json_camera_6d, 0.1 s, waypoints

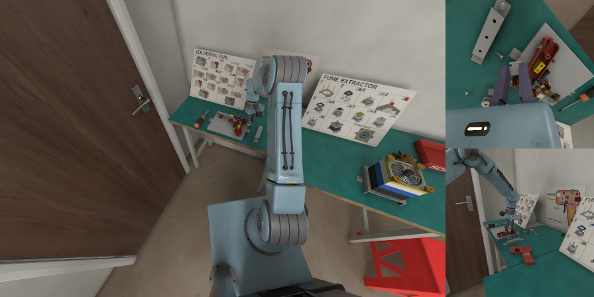R 151 -156 847, -3 77 63, -89 27 -37, 17. Head -9 55. Camera 688, 0 -57 -82
{"arm": {"position": [0.151, -0.156, 0.847], "rotation": [0.457, 0.573, -0.681, -0.889, 0.272, -0.368], "gripper": 0.017}, "head": [-0.149, 0.960]}

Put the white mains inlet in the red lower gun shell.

{"arm": {"position": [0.118, -0.138, 0.834], "rotation": [0.082, 0.498, -0.864, -0.988, -0.071, -0.135], "gripper": 0.000}, "head": [-0.162, 0.960]}
